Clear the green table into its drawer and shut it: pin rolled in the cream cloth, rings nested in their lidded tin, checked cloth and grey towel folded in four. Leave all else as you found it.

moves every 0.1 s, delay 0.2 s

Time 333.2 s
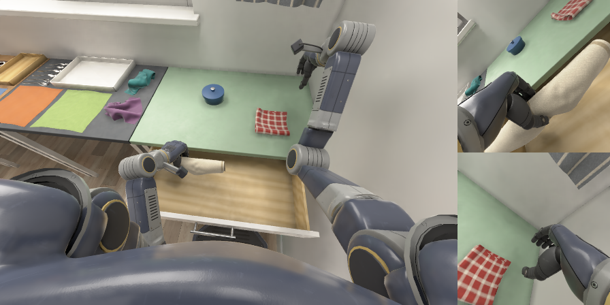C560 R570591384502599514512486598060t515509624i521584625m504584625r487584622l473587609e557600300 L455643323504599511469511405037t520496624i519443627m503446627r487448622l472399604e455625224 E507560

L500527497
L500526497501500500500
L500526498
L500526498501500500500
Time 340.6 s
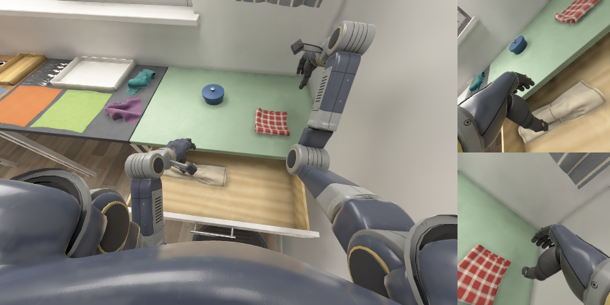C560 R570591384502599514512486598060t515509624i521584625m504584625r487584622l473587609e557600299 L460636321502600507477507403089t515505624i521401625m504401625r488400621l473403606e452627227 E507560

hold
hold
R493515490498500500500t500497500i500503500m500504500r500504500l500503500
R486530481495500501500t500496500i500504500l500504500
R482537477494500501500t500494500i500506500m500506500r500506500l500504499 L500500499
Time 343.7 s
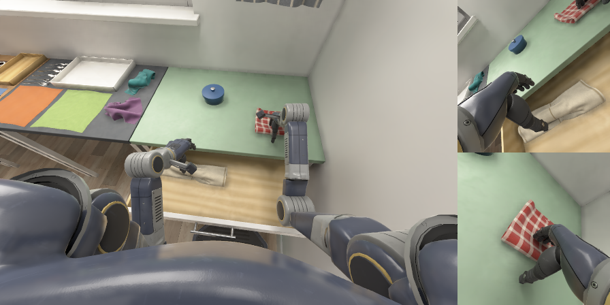C560 R552643360499600492513508599090t515494625i521599625m504599626r487600622l472599605e551625269 L460636321502600507477507403089t515505624i521401625m504401625r488400621l473403606e452627228 E507560

R498500485m500501500
R498500482501500500500
R498500482
R498501483501500500500
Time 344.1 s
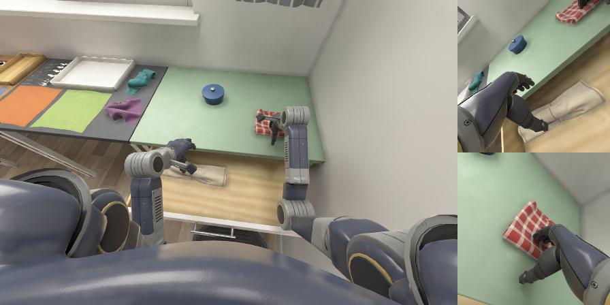C560 R552643356499600492513508599090t515494625i521599625m504600625r487600622l472599605e551626267 L460636321502600507477507403089t515505624i521401625m504401625r488400621l473403606e452627228 E507560

R498501483
R498501483501500500500m500499500
R498500482
R498500482
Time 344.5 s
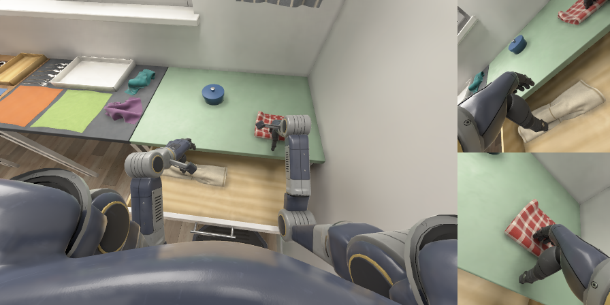C560 R551644349499600494513506599091t515494625i521599625m504601625r487600622l472599605e552629258 L460636321502600507477507403089t515505624i521401625m504401625r488400621l473403606e452627228 E507560

R498501483501500500500m500498500
R498501483
R498501483502500500500
R498503485506500500500
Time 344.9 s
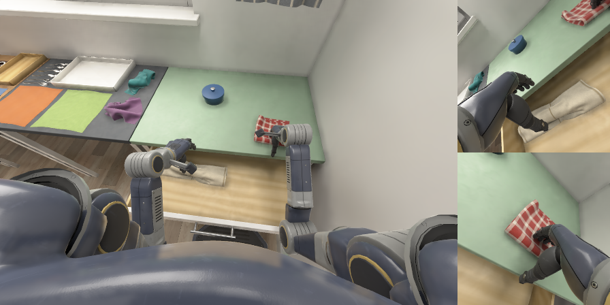C560 R550644341499600496513504599090t515494625i521599625m504600625r487600622l472599605e552630250 L460636322502600507477507403089t515505624i521401625m504401625r488400621l473403606e452627228 E507560

R499505487510500499500
R499506487513500498500m501499500
R498507487514500498500
R498507488514500499500
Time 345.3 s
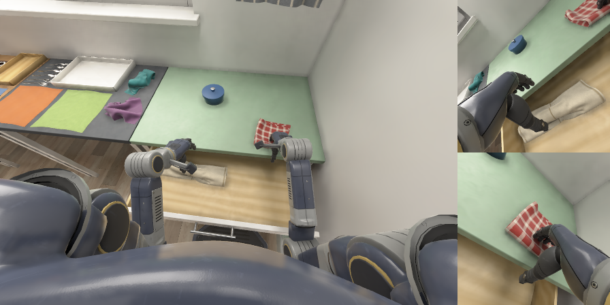C560 R549645337501600507513493599090t515494625i521599625m504600625r487600622l472599605e553631240 L460636322502600507477507403089t515505624i521401625m504401625r488400621l473403606e452627228 E507560

R499506489512500499500
R499503493508500499500
R499501497m499499500
hold
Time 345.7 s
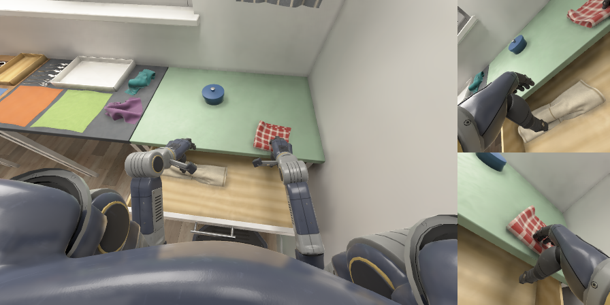C560 R549648333503597526512474596090t515494625i521599625m505599625r487600622l472599605e556629222 L460636322502600507477507403089t515505624i521401625m504401625r488400621l473403606e452627228 E507560

Rm499500500
hold
hold
R500502495504500499500t500503500i500498500m500499500r500494500l501495502
R500503492509501499500t500508501i499495501m500497500
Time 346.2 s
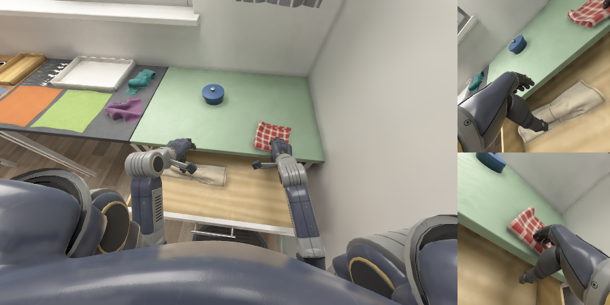C560 R549648333503596527512473595090t515494625i521599625m504599625r487600622l472599605e557628220 L460636322502600507477507403089t515505624i521401625m504401625r488400621l473403606e452627228 E507560

R499503490511501499500t500502500i500498500m500499500
R499504489511500499500t500506501i500495501m500497500r500497500l500498501
R499505489512500498500t500499500i500501500m500499500
R500504490512500498500t500506500i500497500m500497500
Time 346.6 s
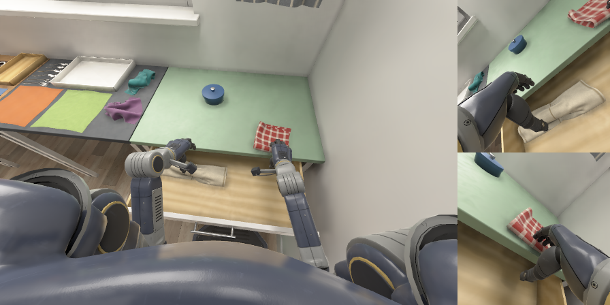C560 R548649330505592539512461591083t515499625i521596626m504597625r487594622l473595607e558625209 L460636322502600507477507403089t515505624i521401625m504401625r488400621l473403606e452627228 E507560

R500504490511500499500t500497499i500501499m500499500
R499504491510500499500t500504500i500497500m500498500r500499500l500499500
R498503494t500497499i500499500r500502500l500502499e473492489
R498501498502499500500t500505500i500497500m500498500r500497500l500498501e480496497
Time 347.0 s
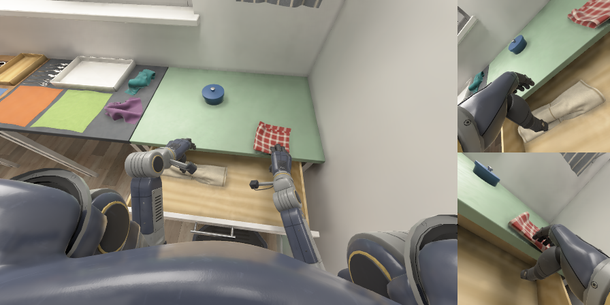C560 R548651327507584554511446583079t515501625i521595625m504595625r487592622l472593608e551619199 L460636322502600507477507403089t515505624i521401625m504401625r488400621l473403606e452627228 E507560

Rt500498499i500500499m500499500r500502500l500501500e486498500
R501500499t500499500i500499500m500498500r501500500
R501501496504500499500m500499500r500501500
R500503493508500498500t500502500i500496500m500497500r500498500l500498501
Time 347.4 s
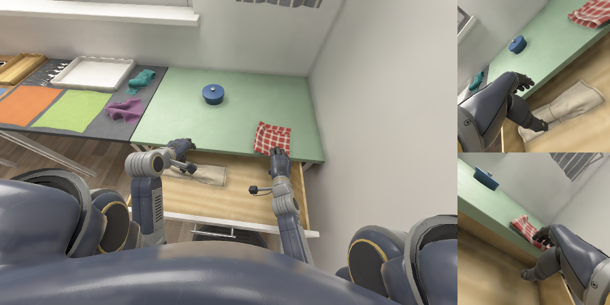C560 R548652326507582557511443581076t515503624i521593625m504593625r487592622l472593608e544618198 L460636322502600507477507403089t515505624i521401625m504401625r488400621l473403606e452627228 E507560

R499502494507500499500t500504500i500497500m500499500r500494500l500495502
R499499498t500501500i500499500m500498500r500499500l500499501
R500499500t500501500i500498500r500495500l500496501
R501498501t500507500i500495500m500497500r500496500l500497500
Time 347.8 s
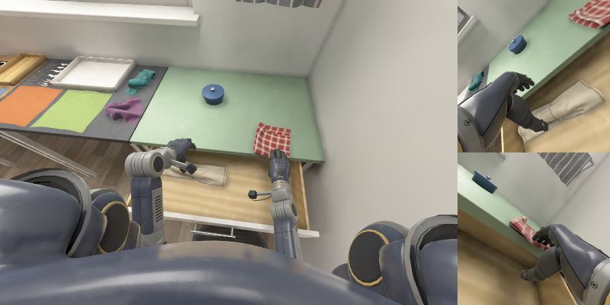C560 R548652324508577564509436576072t515504625i521590625m504592625r487589622l472591609e531614198 L460636322502600507477507403089t515505624i521401625m504401625r488400621l473403606e453627228 E507560

Rt500504500m500495500l500498500
R500498500t500504500i500494500m500495500r500495500l499500499
R500497500t500504500i500495500m500495500l499502499
R501497500i500495500m500495500r500495500l499503498
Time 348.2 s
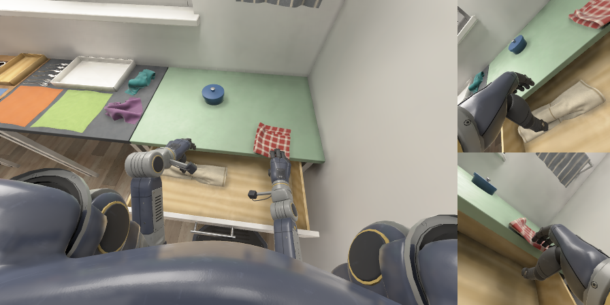C560 R548651325508577564510436576064t515508625i521586625m504588625r488585622l473584611e531614197 L460636322502600507477507403089t515505624i521401625m504401625r488400621l473403606e452627228 E507560

R501498500t500504500i500495500m500495500l499503498
R501498501t500504500i500495500m500495500r500495500l499503498
R500497501t500504500i500495500m500495500l499508498
Rt500504500i500495500m500495500r500495500
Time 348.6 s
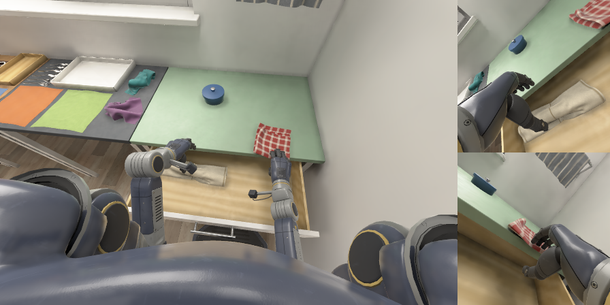C560 R548651325508577564510436576055t515512625i521581625m504583625r488580622l473583611e532614197 L460636322502600507477507403089t515505624i521401625m504401625r488400621l473403606e452627228 E507560

R500498500t500504500i500495500m500495500
R500498500t500504500i500495500m500495500r500495500
R500498500t500504500i500495500m500495500
R500498500t500504500i500495500m500495500r500495500
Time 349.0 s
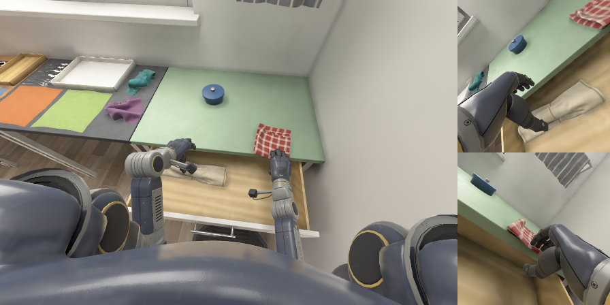C560 R548650326508577564510436576043t515517625i521575625m504576625r488575622l472590609e534615197 L460636322502600507477507403089t515505624i521401625m504401625r488400621l473403606e452627228 E507560

R500498501t500504500i500496500m500495500
R501498501t500504500i500495500m500495500r500495500
R501498500t500504500m500495500
R500498500t500504500i500495500m500495500r500496500
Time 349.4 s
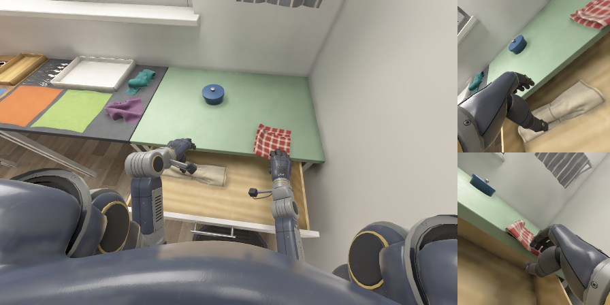C560 R548649326508577564510436576033t515522625i521569625m504570625r488569622l472590609e535616197 L460636322502600507477507403089t515505624i521401625m504401625r488400621l473403606e452627228 E507560

R500498500t500504500m500496500
R500498500t500505500i500495500m500495500r500496500
R500498500t500505500
R500498500t500505500i500495500m500494500r500495500
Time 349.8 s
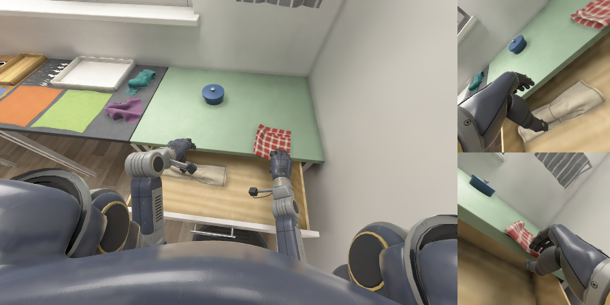C560 R548648326508577564510436576024t515526625i521565626m504565626r488565622l472590609e536616197 L460636322502600507477507403089t515505624i521401625m504401625r488400621l473403606e452627228 E507560

R500498501t500504500
R501498501t500502499m500498499r500495500
R501498500t500509497i500494498m500496498r500493500
R500498500t501516495i500491497m500495498
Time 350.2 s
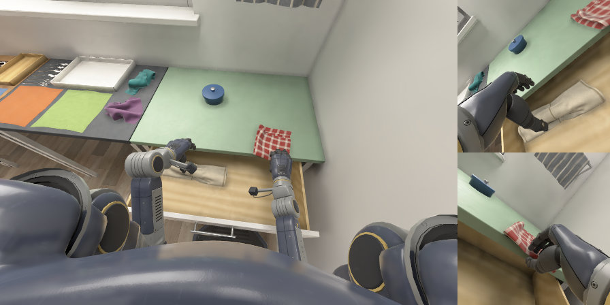C560 R548647327508577564509436576014t515532625i521560626m504560626r488560622l472590609e537616198 L460636322502600507477507403089t515505624i521401625m504401625r488400621l473403606e452627228 E507560

R500498500t501518494i499490496m500494498l500499500
R500498500t501513495
Rt501511496
Rl501498500
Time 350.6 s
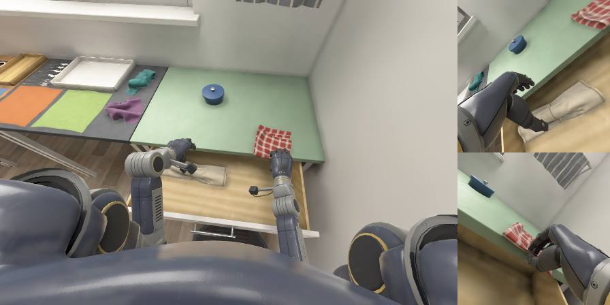C560 R548646327508577564510436576002t516540622i521557625m504557624r488554622l472589609e538616198 L460636322502600507477507403089t515505624i521401625m504401625r488400621l473403606e452627228 E507560

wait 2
Rt501511496l500499500
hold
R500500500l500499500
Ri500491497l500499500
hold
Rl500499500
Rr500499499
Rm500496499l500499500
R500496500r500499500e497495501 L500495499e501495499
R500489500l500499500e497488501 L500488499e501488499
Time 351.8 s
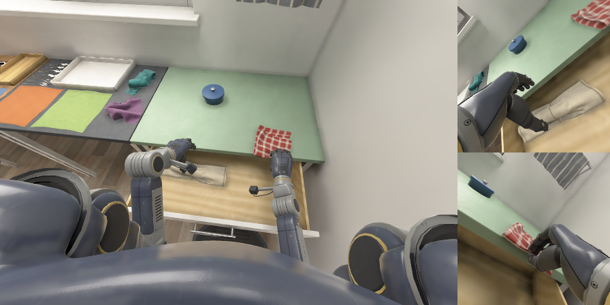C560 R548646327508577564510436576001t516540622i521557625m504557625r488553621l473585609e538617198 L460636322502600507477507403089t515505624i521401625m504401625r488400621l473403606e452627228 E507560

R500481499t501511496e499481500 L500481500e501482500
R500475499t501511496i500491497r500499500l500499500e503479499 L500475500e500480503
R501472499e505479499 L500472499e499480504
R501476500l500499500e502479500 L501476499e499480501
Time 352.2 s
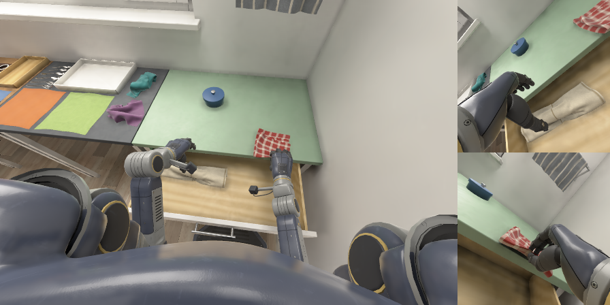C560 R548646327508577564509436576000t516541622i521557625m504556625r488553622l473584609e538618198 L460635322502600507477507403089t515505624i521401625m504401625r488400621l473403606e453628228 E507560

R500478500i499490497e500479500 L500479499e500479500
R500478499m501496498e500479500 L500479499e500479500
R500478499t501512495l500499500e500479500 L500479499e500479500
R500479499r500499500e500479500 L500479500e500479499
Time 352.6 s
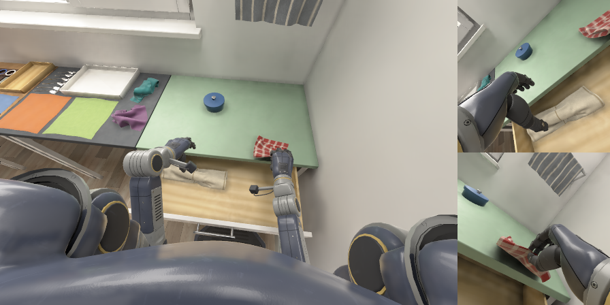C560 R548644327508577564510436576000t516541623i521556625m504556625r488552622l473582609e539617197 L460634322502600507477507403089t515505624i521401625m504401625r488400621l473403606e452627230 E507560

R500480500e499479500 L500480500e501478499
R500483500l500499500e496478501 L500483499e501477496
R500489499e494482501 L500489499e501481494
Re496492500
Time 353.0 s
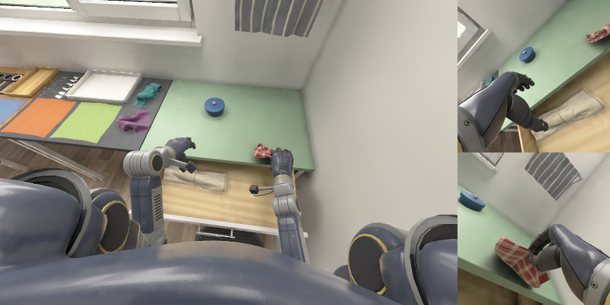C560 R548645327508577564510436576000t516541622i520556625m504555624r488551622l473581609e538617198 L460635322502600507477507403089t515505624i521401625m504401625r488400621l473403606e453627229 E507560

R500499499l500499500
hold
hold
Rl500499500
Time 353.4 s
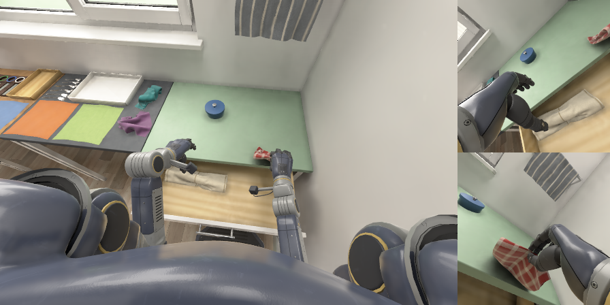C560 R548646327508577564510436576000t516541622i520556625m504555624r488551622l473580609e537616198 L460636322502600507477507403089t515505624i521401625m504401625r488400621l473403606e453627228 E507560

hold
B496502500
Rl500499500 B486509500
B473518500
Rl500499500 B464524500
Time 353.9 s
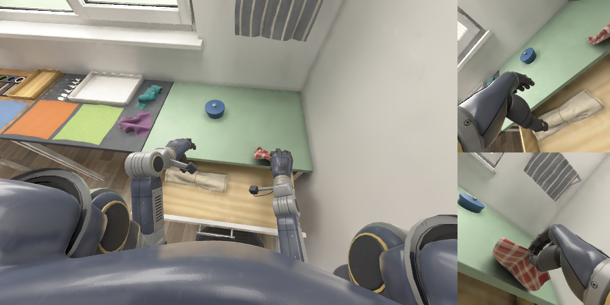C560 R548646327508577563510436576000t516541622i520556625m504555624r488551622l472579609e536616196 L460636321502600507477507403089t515505624i521401625m504401625r488400621l473403606e451627226 E507560

Rl500499500 B462525500
B468521500
Rl500499500 B481513500
Rl500499500
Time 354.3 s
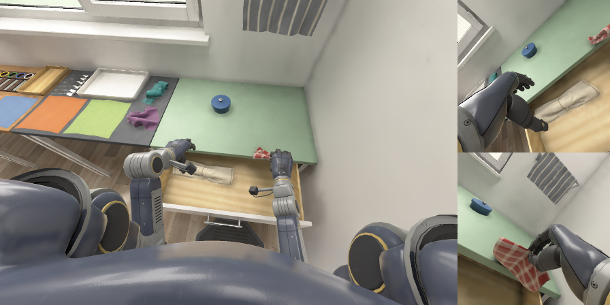C560 R548646327508577564509436576000t516541622i520556625m504555624r488551622l472578609e538616198 L460635321502600507477507403089t515505624i521401625m504401625r488400621l473403606e453627228 E507560

hold
Rl500499500
Rl500499500
hold
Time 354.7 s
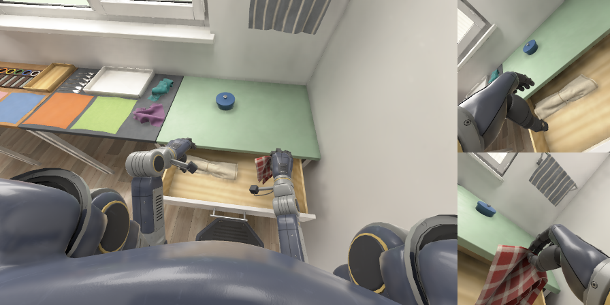C560 R548646327508577563510436576000t516541622i520556625m504555624r488551622l472577609e538617197 L460636322502600507476507403089t515505624i521401625m504401625r488400621l473403606e452627228 E507560

Ri500490496l500499500
Rl500499500
hold
Rl500499500
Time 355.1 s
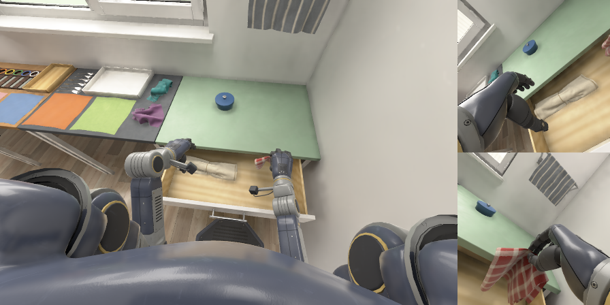C560 R548646327508577564509436576000t516541622i521556625m504555624r488551622l472576609e538616198 L460636322502600507477507403089t515505624i521401625m504401625r488400621l473403606e453627229 E507560

hold
Rl500499500
Rl500499500
R503498502496500500500
